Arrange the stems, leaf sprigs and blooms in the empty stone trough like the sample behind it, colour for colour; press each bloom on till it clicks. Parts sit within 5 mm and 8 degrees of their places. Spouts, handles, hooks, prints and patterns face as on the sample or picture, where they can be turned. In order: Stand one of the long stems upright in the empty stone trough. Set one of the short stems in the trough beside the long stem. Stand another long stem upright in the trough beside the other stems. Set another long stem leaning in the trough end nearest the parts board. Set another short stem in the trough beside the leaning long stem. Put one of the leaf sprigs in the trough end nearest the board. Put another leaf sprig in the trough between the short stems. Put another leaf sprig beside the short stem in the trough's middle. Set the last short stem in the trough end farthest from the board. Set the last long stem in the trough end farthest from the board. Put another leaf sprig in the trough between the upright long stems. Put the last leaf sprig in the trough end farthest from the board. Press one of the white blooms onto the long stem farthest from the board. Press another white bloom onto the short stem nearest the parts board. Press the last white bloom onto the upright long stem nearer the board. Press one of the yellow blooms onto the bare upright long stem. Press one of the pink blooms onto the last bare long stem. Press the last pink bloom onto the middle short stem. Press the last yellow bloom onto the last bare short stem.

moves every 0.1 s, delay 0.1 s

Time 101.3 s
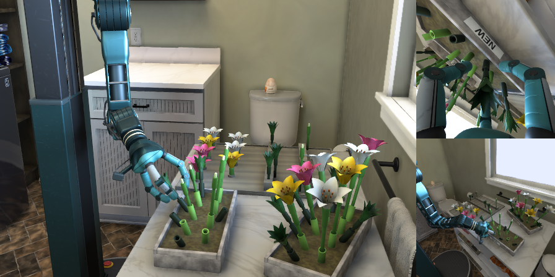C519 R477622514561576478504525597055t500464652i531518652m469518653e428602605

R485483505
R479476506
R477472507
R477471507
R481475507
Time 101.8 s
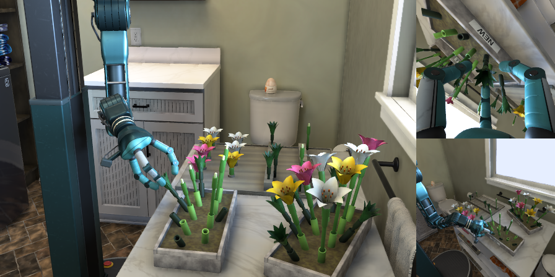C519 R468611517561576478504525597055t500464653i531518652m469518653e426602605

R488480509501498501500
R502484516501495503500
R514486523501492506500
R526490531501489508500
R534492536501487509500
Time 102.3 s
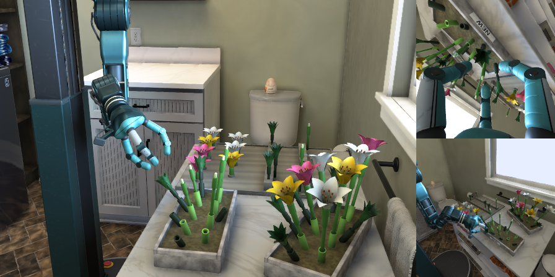C519 R467602526558580483495524597055t500464653i531518652m469518653e427602603

R539495539501487509500
R540497539501487509500
R540499540501487509500
R540500540501488509500
R539501541501489508500
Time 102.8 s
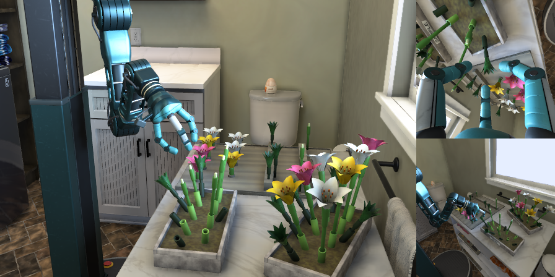C519 R488600548545589497468520593055t500464653i531518652m469518653e434601603

R538501541501489508500
R537501542500489508500
R537501543500489507500
R536501545500490507500
R535501545499491507500
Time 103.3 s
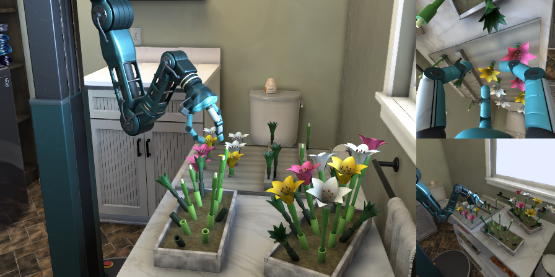C519 R507601570531595504448514584055t500464653i531518652m469518653e446600605

R534500545499491506500
R533500545499490505500
R533501545499490505500
R533501546498491506500
R533500546498491505500
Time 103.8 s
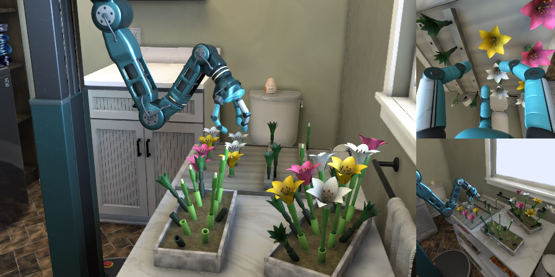C519 R525602595519598506433509574055t500464653i531518652m469518653e460595612

R533500546498491505500
R532501546498491505500
R532501545498491504500
R533501545498491504500
R533502545498491504500
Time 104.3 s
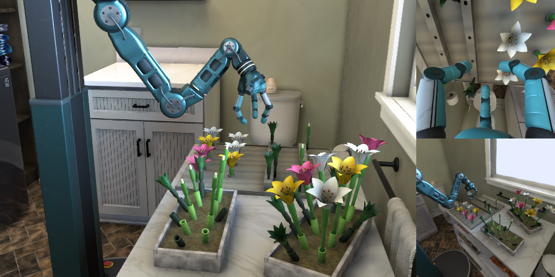C519 R542602620508600503421505561055t500464653i531518652m469518653e475587624

R531503542498491504500
R528504537499492503500
R523506530499493503500
R517507522499495502500
R511506513500497501500
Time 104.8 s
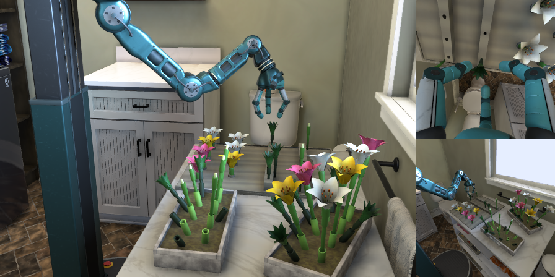C519 R556605640500600500413500549055t500464653i531518652m469518653e485576633

R505506507501498500500
hold
R500501500
hold
hold
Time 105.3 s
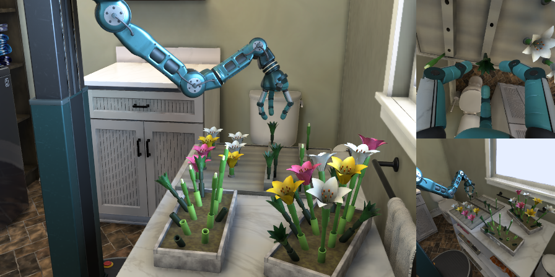C519 R559606642500600500412500547055t500464653i531518652m469518653e485576634

hold
R500505499
R500510499
R499518499
R500524500t500503500i498499500m503498500
R500528500t500509500i493496500m507496500
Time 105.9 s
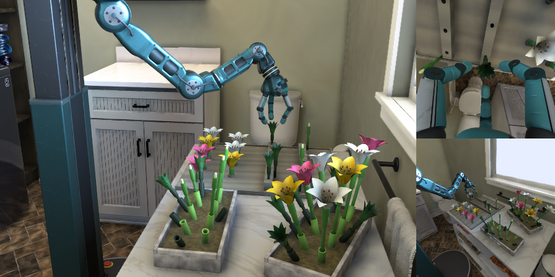C519 R559614642500600500412500547054t500465653i531518652m469518653e483578633

R500529500t500512500i490494500m511494500
R500527500t500512500i490494500m511494500
R500523500t500511500i490494500m511494500
R500516500t500503499i497498499m504498499
R500509500t500507497i491495496m509495496
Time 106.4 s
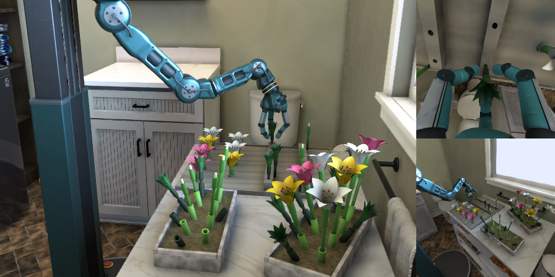C519 R559626642500600500412500547023t500481652i518510652m483510653e481580632

R500504500t500503500i496498500m503499500
Rt500503500i496498499m504498499
Rt500506498i492496497m508495496
Rt500502501i499499501m501499501
Rt500498501i503502502m497502502
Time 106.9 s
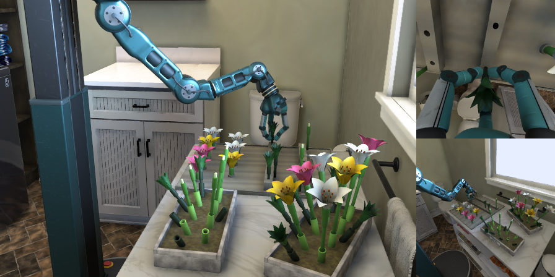C519 R559628642500600500412500547010t500486651i512507651m489506651e480581632

Rt500502499i497498499m503498499
Rt500509496i489493494m512493494
Rt500513494i485491491m515491491
Rt500511495
hold
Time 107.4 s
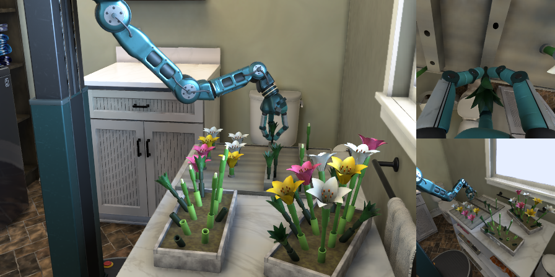C519 R559628642500600500412500547007t500488651i510506651m491505651e480581632

hold
R500495500
R500489500
R500480500
R499474499
R495474493500502499500
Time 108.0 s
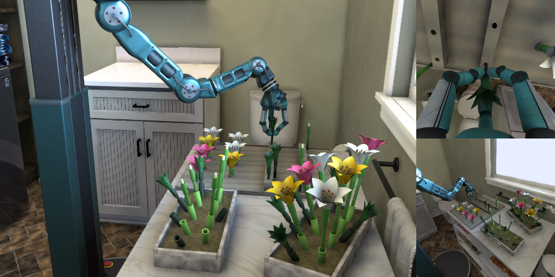C519 R558620642500600500412500547006t500489651i510506651m491505651e482580632

R491478485501504498500
R483482473502507497500
R477484464504510496500
R473486457504511495500
R471487454504512495500
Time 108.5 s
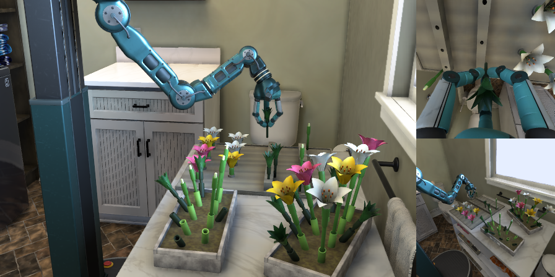C519 R549610627508600505419503559006t500489651i510506650m491505651e474587625

R470489454504512495500
R470490454504512495500
R470490454504512495500
R470489454503512495500
R470489455503511495500
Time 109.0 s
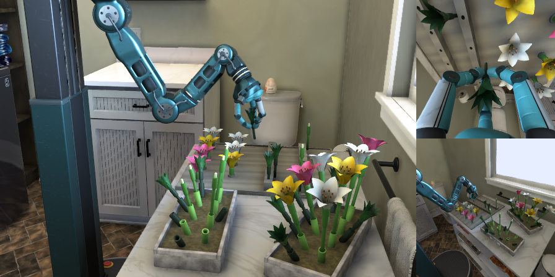C519 R534604602520597510435506576006t500489651i510506650m491505651e463594614

R470488455503511495500
R470488455504512495500
R470488455504512496500
R470488456503512496500
R470488456503512496500
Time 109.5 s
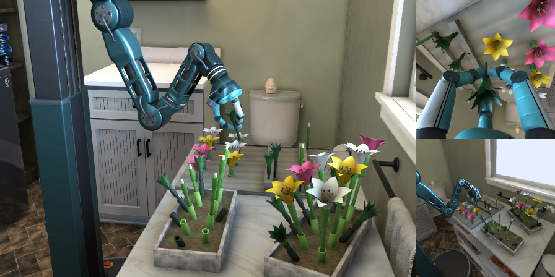C519 R518597578532594511454505588006t500489651i510506650m491505651e455596603

R469488456503512496500
R469489456503511496500
R468490456504512496500
R468491455504513496500
R469492455504513496500
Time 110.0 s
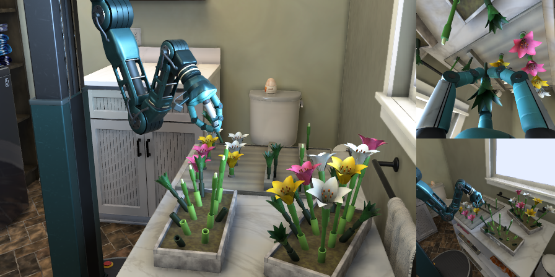C519 R501591554542590509475502597006t500489651i510506650m491505651e449596591

R468494456504513496500
R468497456504513496500
R468500456505514496500
R468503455505514496500i487494492m513494492
R469506455505514496500m513494492
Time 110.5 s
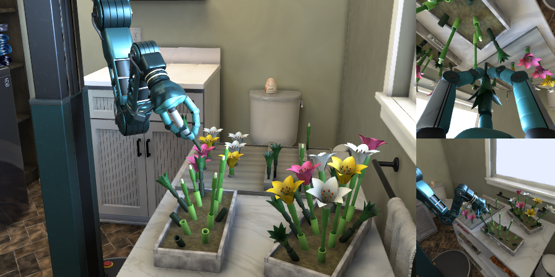C519 R484590530551586506499493600006t500489651i510506650m491505650e440593579

R469511456505515496500i487494493m513494493
R470514456505515496500i488494494m513494493
R472518457506515496500i488494494m513494493
R475521458506515496500i488494493m513494492
R479524462505514496500i488494493m513494492
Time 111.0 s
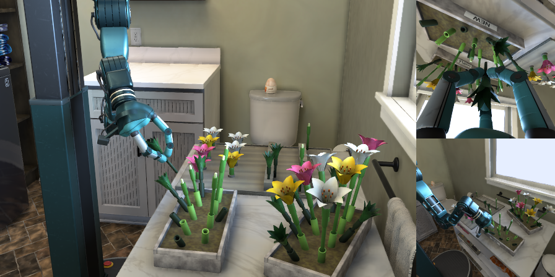C519 R469598506558581501525481595006t500488651i510506650m491505651e432590572

R484525467504512497500i488494493m513494492
R491524475503509498500t500510494i488494493m513494492
R497521482502507498500i488494493m513494492
R501515490i488494493m513494492
R503509496500502500500i488494494m513494493
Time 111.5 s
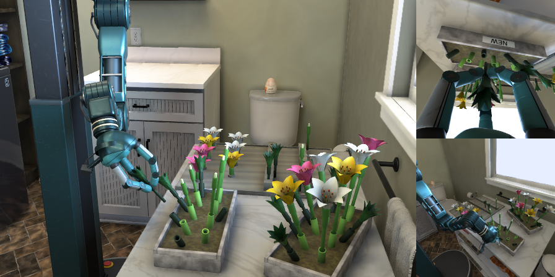C519 R465610493562578497537473589006t500488651i510506650m491505650e430589570

Ri488494494m512494493
R501502500
hold
hold
R503503501499499501500
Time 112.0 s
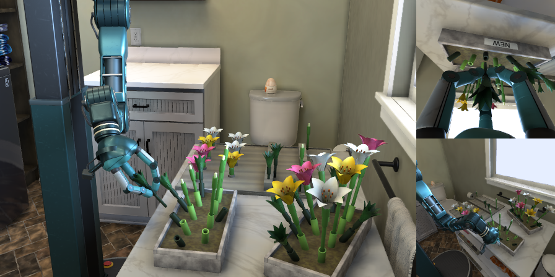C519 R465611493562578497538474589006t500488651i510506651m491505650e430589570

R505507501498497502500
R508511500498497502500
R511513499499498501500
R511513500
R509511500
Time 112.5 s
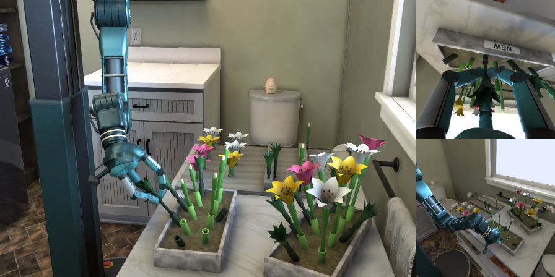C519 R470617493560580497535476591006t500488651i510506651m491505650e432590572

R508510500
R508510500
R507509500
R507508500
R504505499
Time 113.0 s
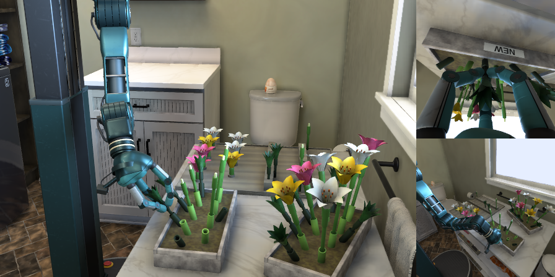C519 R474622493560580497535477591006t500488651i510506651m491505651e433591573

R501502500
hold
hold
R501501500t500508496i491495495m509495495
R500500500t500503499i497498499m503498499
Rt500499500i501500500m499500500
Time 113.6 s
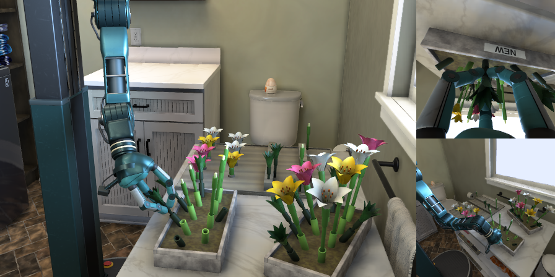C519 R474622493560580497535477591007t500487651i510506651m490506651e433591573

Rt500499500i501501500
R500500500t500498500i501501500m499501500
Ri502501500m498501500
Rt500494500i505503500m494504500
Rt500488501i511506501m488507501
Rt500483501i515509501m484509501
Rt500485500i515508501m485508501
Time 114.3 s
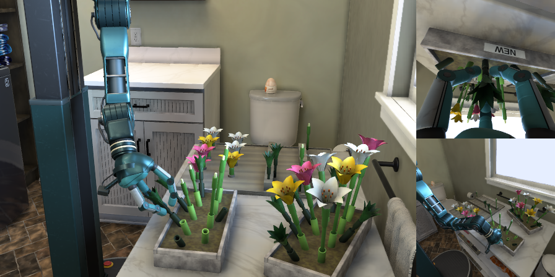C519 R474622493560580497535477591028t500477652i519511652m481511651e433591573

hold
Rt500496500
R498497500
R495494501
R492490501
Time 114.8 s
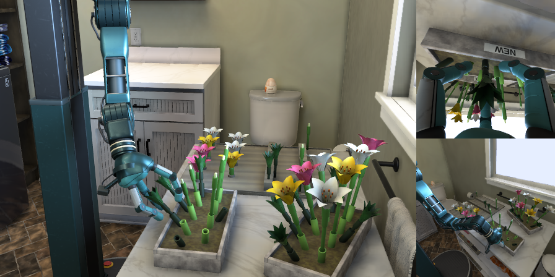C519 R473621493560580497535477591055t500464652i531518652m469518652e433591572

R490488501
R489487500
R488487500
R489487501
R489487501
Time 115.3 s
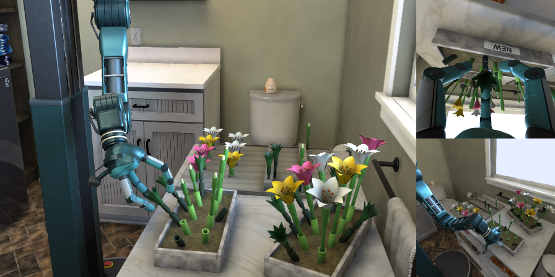C519 R467615493560580497535477591055t500464652i531518652m469518652e431590571

R487486501
R486483501t500501500i499499500m501499500
R485482502500499501500t500507500i494496500m506497500
R486481504t500512500i490494500m510494500
R493482511498496501500t500511500i490494500m510494500
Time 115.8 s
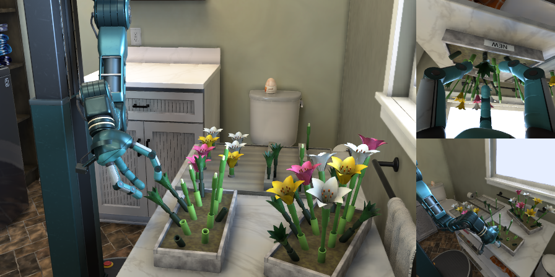C519 R460606494560580497535477591047t500469652i528516653m472516652e428588569

R503483519496492501500t500503499i495497499m504498499
R516486530495488502500t500501500i499499500m501500500
R526487538494485503500t500501500i498499500m501499500
R531490542494483503500t500507498i492496497m508496497
R534493543494483503500t500500501i499500500m500500501
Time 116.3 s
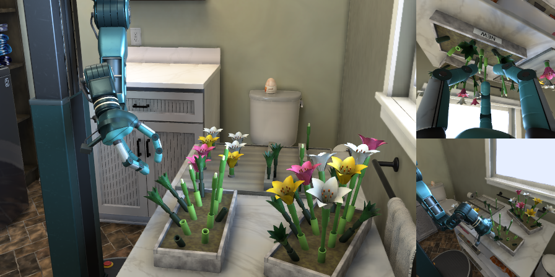C519 R466598508557582501517487598030t500477652i520512652m479512652e431592575

R536495543494484503500t500501500i498499500m501499500
R537496542494484503500t500505498i494496497m506496497
R537497542494485502500t500500501i502501501m500500501
R537498542494486502500t500498501
R537498541494486502500i505503502
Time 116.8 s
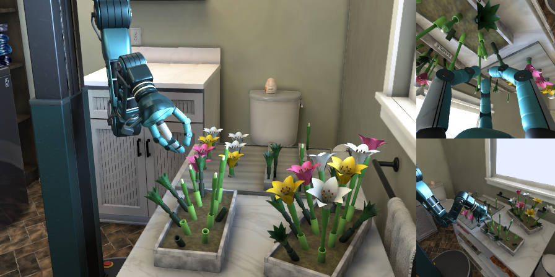C519 R485596532551586506489499599022t500480652i516509651m484509651e439596586

R538499541495486502500
R538500541495486502500
R538500540495487502500
R539500541495487502500
R538500541495487502500
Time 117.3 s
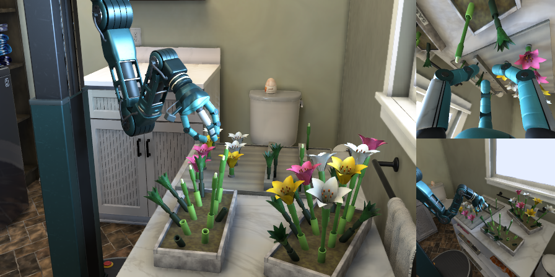C519 R506595554545589509464508593027t500478652i519511652m481511653e446598595

R538501541495487502500
R539501540495488502500
R539501540495488502500
R539502540495487502500
R538503540495487502500
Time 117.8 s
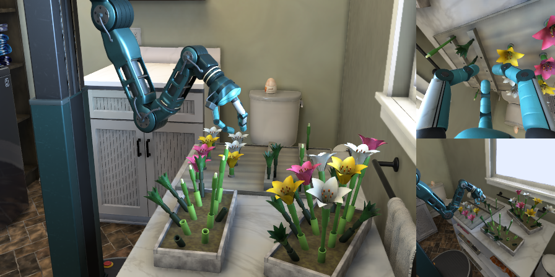C519 R526596576538592510443515581027t500478652i519511652m481511653e457596603

R539502540495488502500
R539502540495488502500
R539502540495487502500
R539503540494487501500
R539503540494487501500
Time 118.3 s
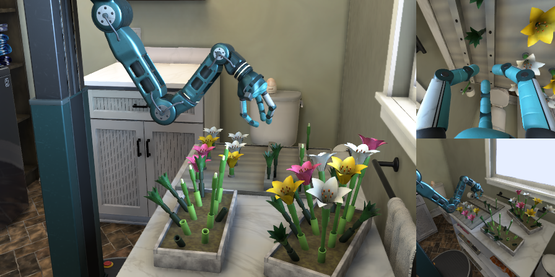C519 R547598598531595508425519563027t500478652i519511652m481511653e469591611

R539503540495486502500
R538503539495486502500
R539504540494486502500
R539505540494486502500
R539505539494485502500
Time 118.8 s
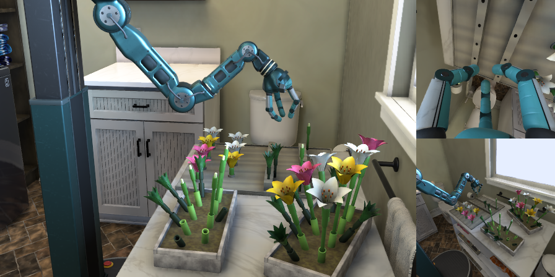C519 R568600620525597505411521540027t500478652i519511652m481511653e482581621

R539506539494485502500
R537507536495486502500
R533508532495487501500
R527508526496489501500
R521509520497491501500
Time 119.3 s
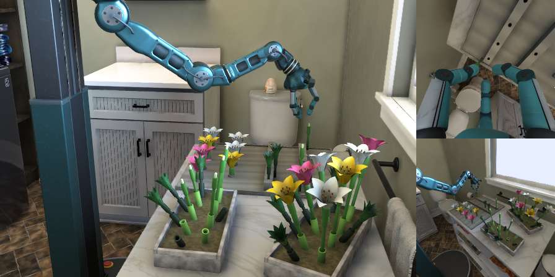C519 R586604639520598500403519513028t500478652i519511652m481511653e496564630

R514509512498494500500
R507508506
R503504502500499499500
hold
R500500499
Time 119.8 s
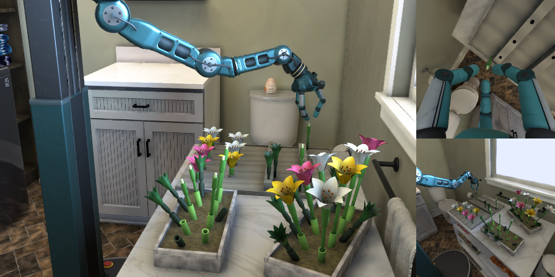C519 R592607644519598499402519505028t500478652i519511652m481511653e499558632

hold
hold
hold
R500504500
R501508500
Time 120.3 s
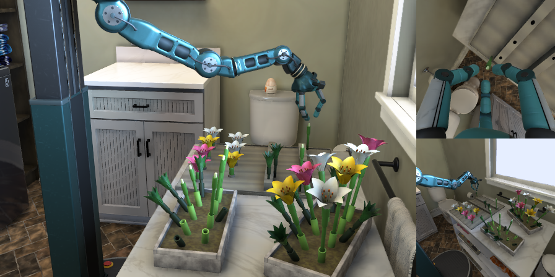C519 R592608644519598499402519505028t500478652i519511652m481511653e499558632

R501515500
R500520500t500502500i498499500m503498500
R500522500t500505500i496498500m504497500
R500519500
R500513500t500502500i498499500m501499499
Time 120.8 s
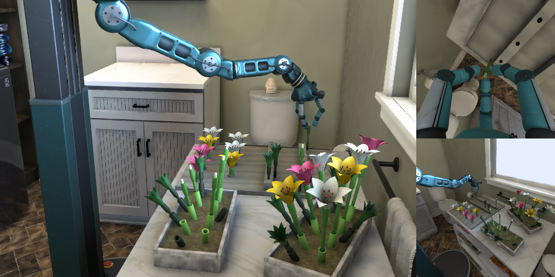C519 R592618644519598499402519505020t500482652i517510652m485509653e499557632

R500508500t500503499i495497498m506497497
Rt500501500i498499500m501500500
R500501500t500503499i496498499m504498499
Rt500507497i491495496m509495496
Rt500503501i498499501m502499501
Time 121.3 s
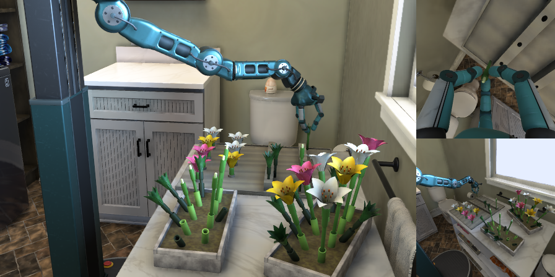C519 R592620644519598499402519505010t500486651i512507651m490506651e500556632

Rt500498501i502501501m498501501
Rt500502499i496497498m504498498
Rt500508495i489494493m511494493
Rt500511494i486492491m514492491
hold
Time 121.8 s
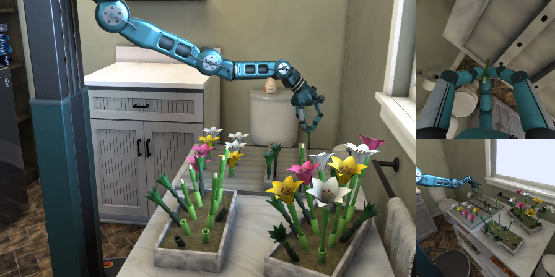C519 R592620644519598499402519505007t500487651i510506651m491505651e500556632

Ri488493493
Rt500509496m512493493
hold
hold
R500494500
R500488500
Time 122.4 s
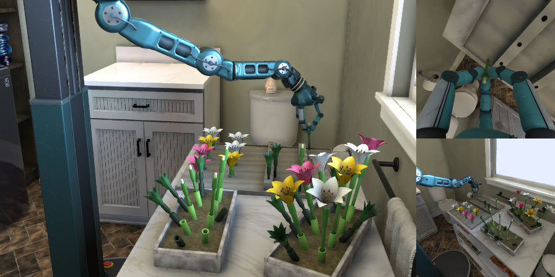C519 R592619644519598499402519505007t500487651i510506651m491505650e499557632

R500480500
R499474498
R497473491501503500500
R494476482501506500500
R490478468502509499500
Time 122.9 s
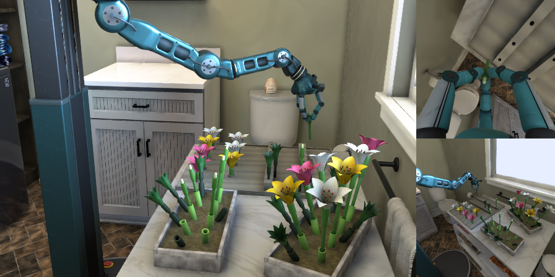C519 R591607641520598499402520509007t500487651i510506651m491505650e498561630

R486480457502511499500
R483482452502513499500
R481483451503514499500
R478484450503515499500
R477485451502515499500
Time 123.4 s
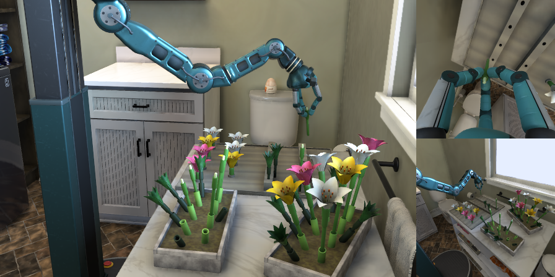C519 R581597616522597499408521533007t500487651i510506651m491505650e492571619

R475486451502514499500
R474487452502514499500
R473488453502514499500
R471488454502514500500
R469488455502514500500
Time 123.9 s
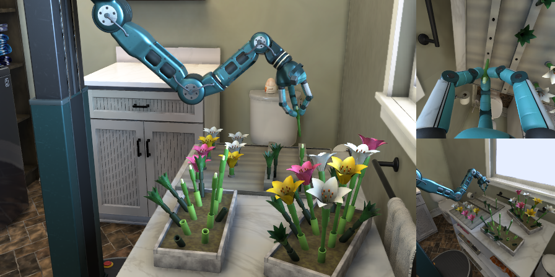C519 R567590590524597497421521557007t500487651i510506651m491505650e486577608

R469487456501514500500
R467488457502514500500
R466489458502514500500
R464490458502514500500
R463490459502514501500
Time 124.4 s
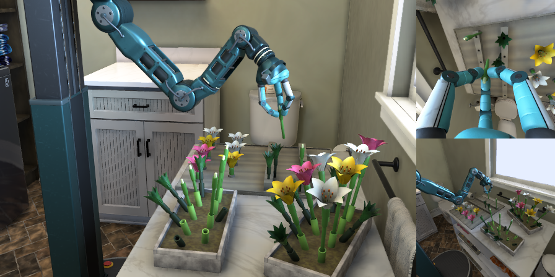C519 R549584567524597495438520576007t500487651i510506651m491505650e481579597

R462491460503514501500
R462491461503514501500
R461493461503514501500
R460494461504514501500
R459495461504515501500
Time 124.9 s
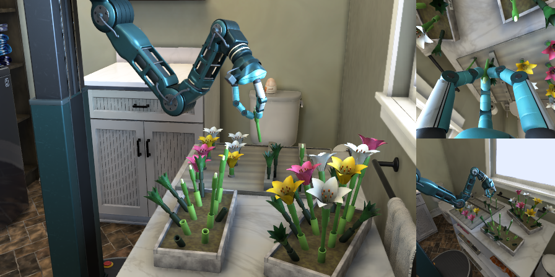C519 R528580545522597495460514591007t500487651i510506651m491505650e475579585

R460496461504515501500
R461499461505515501500
R461501460506516502500
R462503459506517502500
R463505459506517501500
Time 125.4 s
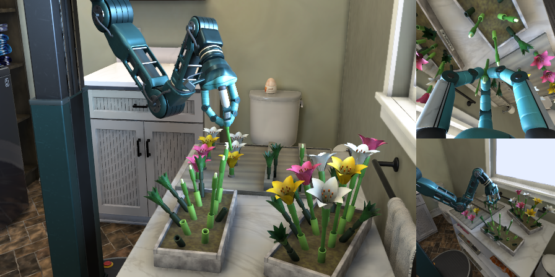C519 R507579524519598499488503599007t500487651i510506651m491505650e467576571

R465507458506517500500
R466508457506518501500
R469511457506518501500
R472513457506518500500
R475515457506518499500
